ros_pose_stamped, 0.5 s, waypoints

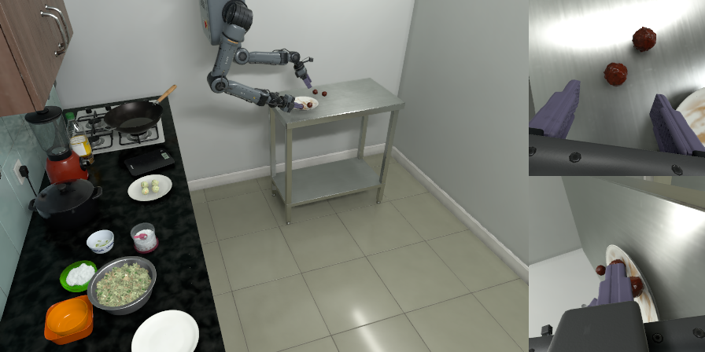R 409 -98 61, 89 19 -41, -40 -9 -91, 0. L 577 172 74, 47 -19 -86, -36 -93 1, 80. Base. Camera -372 -2094 1088, 21 78 -58, 96 -28 -3
right_pose: {position: {x: 0.4093, y: -0.0975, z: 0.0608}, orientation: {x: -0.655, y: 0.528, z: -0.341, w: 0.420}}
right_gripper: {position: 0.0000}
left_pose: {position: {x: 0.5772, y: 0.1718, z: 0.0743}, orientation: {x: 0.948, y: -0.175, z: 0.259, w: 0.054}}
left_gripper: {position: 0.0800}
base: {forward: 0.0000, left: 0.0000, turn_left: 0.000}

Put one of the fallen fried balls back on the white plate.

right_pose: {position: {x: 0.4093, y: -0.0977, z: 0.0605}, orientation: {x: -0.655, y: 0.528, z: -0.341, w: 0.420}}
right_gripper: {position: 0.0005}
left_pose: {position: {x: 0.6111, y: 0.1621, z: 0.0211}, orientation: {x: 0.937, y: -0.148, z: 0.311, w: 0.050}}
left_gripper: {position: 0.0725}
